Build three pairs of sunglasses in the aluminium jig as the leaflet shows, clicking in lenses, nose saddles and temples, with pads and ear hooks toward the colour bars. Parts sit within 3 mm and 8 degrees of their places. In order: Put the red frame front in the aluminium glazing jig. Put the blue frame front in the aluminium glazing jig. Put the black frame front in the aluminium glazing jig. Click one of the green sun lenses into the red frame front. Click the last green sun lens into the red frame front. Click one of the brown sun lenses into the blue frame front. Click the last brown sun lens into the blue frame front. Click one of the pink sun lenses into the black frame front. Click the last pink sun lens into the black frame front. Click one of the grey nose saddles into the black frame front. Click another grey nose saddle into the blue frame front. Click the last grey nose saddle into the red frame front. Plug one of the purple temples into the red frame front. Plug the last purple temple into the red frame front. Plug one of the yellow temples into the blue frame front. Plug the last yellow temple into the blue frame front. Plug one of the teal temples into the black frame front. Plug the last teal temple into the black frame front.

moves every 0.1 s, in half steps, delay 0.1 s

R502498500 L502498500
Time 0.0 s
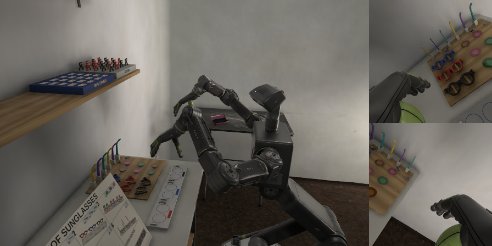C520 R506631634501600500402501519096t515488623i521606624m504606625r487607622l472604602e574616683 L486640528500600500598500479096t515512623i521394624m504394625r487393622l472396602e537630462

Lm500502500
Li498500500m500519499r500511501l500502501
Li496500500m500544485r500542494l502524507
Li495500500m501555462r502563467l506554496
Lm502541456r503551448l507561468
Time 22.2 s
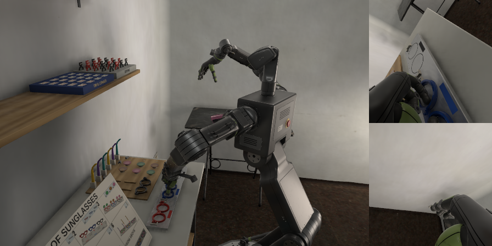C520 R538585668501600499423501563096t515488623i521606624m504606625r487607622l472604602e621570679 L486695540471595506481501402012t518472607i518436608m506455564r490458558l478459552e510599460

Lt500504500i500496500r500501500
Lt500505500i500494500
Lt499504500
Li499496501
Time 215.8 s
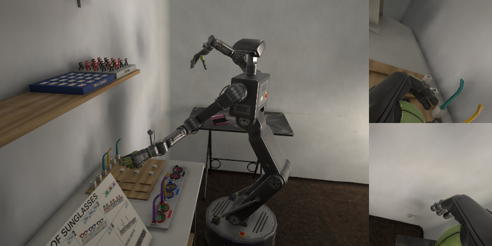C520 R531585780501600500413501550096t515488623i521606624m504606625r487607622l472604602e611570805 L421678584407532516517500598021t515471624i524435625m506435626r490460566l479461559e518651657

L475506518
L490502510
hold
hold
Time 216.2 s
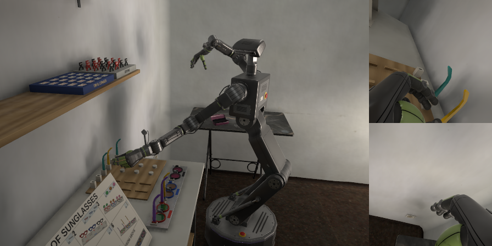C520 R531585780501600500413501550096t515488623i521606624m504606625r487607622l472604602e611570805 L414680588407532516517500598021t515471624i524435625m506435625r490460566l479461559e517651655

hold
L503496500
L490500502
L468506510
L457510511500498500500
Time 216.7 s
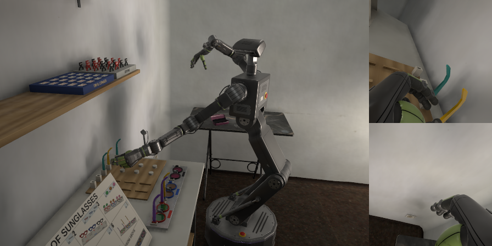C520 R531585780501600500413501550096t515488623i521606624m504606625r487607622l472604602e611570805 L412680589407531516517500598021t515471624i524435625m506435626r490460566l479461559e516651655

L460512508
L473510504
hold
R504498501 L502496501
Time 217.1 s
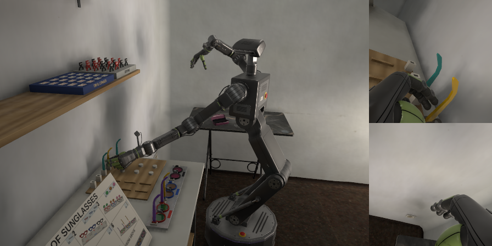C520 R530585780501600500413501550096t515488623i521606624m504606625r487607622l472604602e611570805 L404683590406532516517500599021t515471624i524435625m506435625r490460566l479461559e515650646

hold
hold
Lt500495500i500505500m500505500
hold
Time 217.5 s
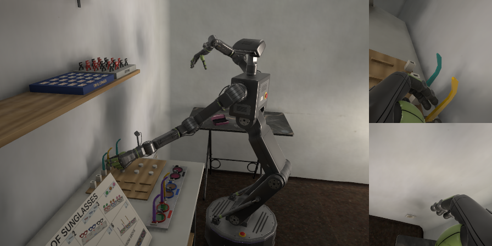C520 R531585780501600500413501550096t515488623i521606624m504606625r487607622l472604602e611570805 L404683591406532516517500599021t515471624i524435625m506435626r490460566l479461559e515650646

Li500505500m500506500
Lt500496500i500506500m500506500
Lt500496500i500505500m500506500
Li500506500m500506500
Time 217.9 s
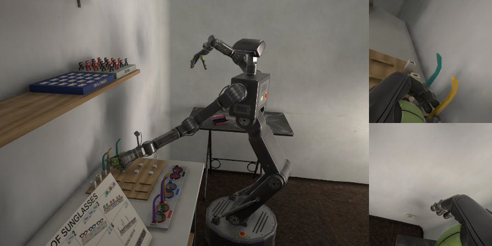C520 R531585780501600500413501550096t515488623i521606624m504606625r487607622l472604602e611570805 L404683591406532516517500599007t515465624i524443626m506443626r490460566l479461559e515650646

Lt500496500i500506500m500506500
Lt500494498i499504499m500504498
Lt502478491i497510495m499510494r500500498l500500498
Lt505464481i496516491m498516489r500500497l501500497
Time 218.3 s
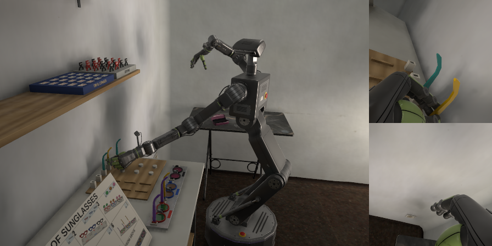C520 R531585780501600500413501550096t515488623i521606624m504606625r487607622l472604602e611570805 L404683591406532516517500599002t515464624i524447626m506447626r490460566l479461559e515650646

Lt506462478i496518490m498518488
Lt506462479i494519491m498520488r500500497l501499497
Lt505462478i493518491r500500497
Lt505463479l500500498
